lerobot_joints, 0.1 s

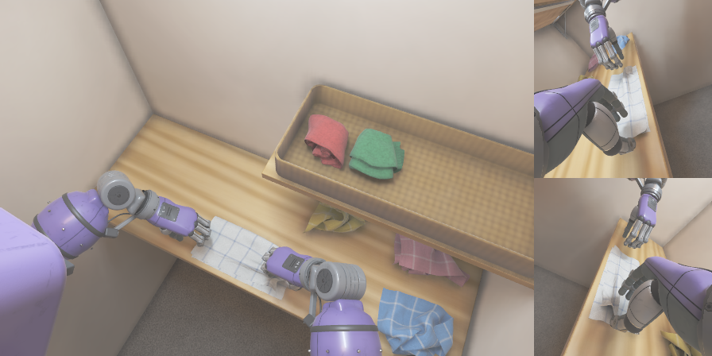R joints 40 29 -31 89 70 -72 -57, 444 -95 858, 2 8 -100, 17 98 8, 37, tips 15 21 125, 21 73 125, 4 73 125, -13 74 122. L joints 35 34 -26 92 73 -71 -57, 435 144 857, 2 -8 -100, -25 96 -8, 38, tips 15 -21 124, 21 -73 125, 4 -74 125, -13 -74 122. Torso joints 505. Base. Camera 232 -213 1748, 42 26 -87, 44 -90 -5
{"right_j1.pos": 39.6, "right_j2.pos": 28.5, "right_j3.pos": -30.8, "right_j4.pos": 89.0, "right_j5.pos": 70.2, "right_j6.pos": -72.4, "right_j7.pos": -57.2, "right_grip.pos": 39, "right_thumb_x.pos": 15.0, "right_thumb_y.pos": 20.8, "right_thumb_z.pos": 124.5, "right_index_x.pos": 20.9, "right_index_y.pos": 73.4, "right_index_z.pos": 125.2, "right_middle_x.pos": 3.9, "right_middle_y.pos": 73.2, "right_middle_z.pos": 125.3, "right_ring_x.pos": -12.6, "right_ring_y.pos": 73.7, "right_ring_z.pos": 121.7, "left_j1.pos": 34.7, "left_j2.pos": 34.2, "left_j3.pos": -25.9, "left_j4.pos": 92.2, "left_j5.pos": 72.8, "left_j6.pos": -70.9, "left_j7.pos": -57.0, "left_grip.pos": 39, "left_thumb_x.pos": 14.8, "left_thumb_y.pos": -20.8, "left_thumb_z.pos": 124.1, "left_index_x.pos": 20.9, "left_index_y.pos": -73.3, "left_index_z.pos": 125.4, "left_middle_x.pos": 3.8, "left_middle_y.pos": -73.7, "left_middle_z.pos": 125.3, "left_ring_x.pos": -12.8, "left_ring_y.pos": -74.1, "left_ring_z.pos": 122.0, "t1.pos": 505.3, "forward.pos": 0.0, "left.pos": 0.0, "turn_left.pos": 0.0}

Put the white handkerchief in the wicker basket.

{"right_j1.pos": 39.7, "right_j2.pos": 28.9, "right_j3.pos": -30.6, "right_j4.pos": 89.9, "right_j5.pos": 70.4, "right_j6.pos": -72.9, "right_j7.pos": -56.5, "right_grip.pos": 41, "right_thumb_x.pos": 15.0, "right_thumb_y.pos": 19.6, "right_thumb_z.pos": 124.5, "right_index_x.pos": 20.9, "right_index_y.pos": 74.2, "right_index_z.pos": 125.2, "right_middle_x.pos": 3.9, "right_middle_y.pos": 74.4, "right_middle_z.pos": 125.3, "right_ring_x.pos": -12.6, "right_ring_y.pos": 74.9, "right_ring_z.pos": 121.7, "left_j1.pos": 34.9, "left_j2.pos": 34.5, "left_j3.pos": -25.7, "left_j4.pos": 92.9, "left_j5.pos": 73.1, "left_j6.pos": -71.5, "left_j7.pos": -56.3, "left_grip.pos": 41, "left_thumb_x.pos": 14.9, "left_thumb_y.pos": -20.6, "left_thumb_z.pos": 124.2, "left_index_x.pos": 20.9, "left_index_y.pos": -73.3, "left_index_z.pos": 125.4, "left_middle_x.pos": 3.9, "left_middle_y.pos": -73.6, "left_middle_z.pos": 125.3, "left_ring_x.pos": -12.8, "left_ring_y.pos": -74.0, "left_ring_z.pos": 121.9, "t1.pos": 505.3, "forward.pos": -0.2, "left.pos": 0.0, "turn_left.pos": 0.0}
